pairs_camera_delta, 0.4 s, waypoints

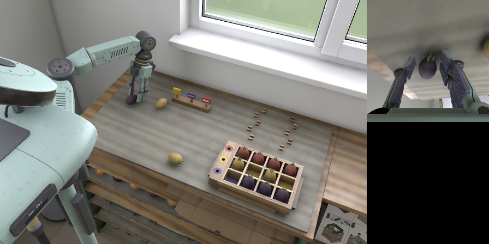R -208 -121 1506, -22 85 47, 77 45 -45, 50. Base. Camera 1014, 0 -71 -70

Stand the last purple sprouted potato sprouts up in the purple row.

position x=+0 y=+0 z=+0 grip=-24
